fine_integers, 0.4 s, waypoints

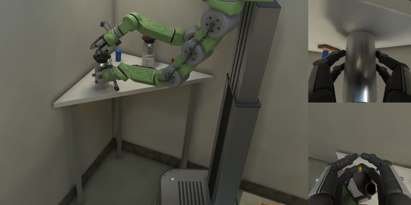R 605 -239 1050, 74 -9 -66, -12 -99 0, 6, tips 18 -11 147, 18 11 147, -18 11 147, -18 -12 147. L 572 -248 885, 49 -69 -53, 82 58 0, 67, tips 18 43 146, 18 -40 147, -18 -40 147, -18 43 147. Base. Camera 359 1517 1942, -3 -82 -57, -100 0 6
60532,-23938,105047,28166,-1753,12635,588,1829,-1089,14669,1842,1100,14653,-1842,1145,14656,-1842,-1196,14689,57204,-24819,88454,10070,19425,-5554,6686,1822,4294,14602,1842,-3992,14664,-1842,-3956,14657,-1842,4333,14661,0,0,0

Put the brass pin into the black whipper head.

60562,-24015,104717,28152,-1744,12652,563,1829,-1048,14688,1842,1108,14695,-1842,-248,14057,-1842,117,14176,57182,-24793,88477,10054,19393,-5566,5191,1851,2502,14352,1942,-1026,14066,-1742,-992,13969,-1742,1005,13950,-3,8,0
